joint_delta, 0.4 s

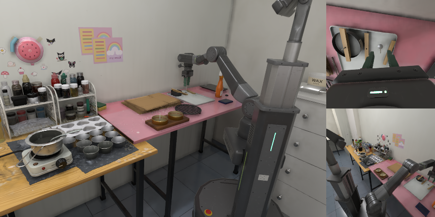R joints -37 62 32 0 87 -20, 669 379 858, 0 -1 -100, 84 -55 0, 38. Torso joints 327. Base. Camera -1077 441 1292, 93 7 -36, 9 -99 5

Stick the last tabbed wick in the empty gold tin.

R499511525500465501489 B500500500
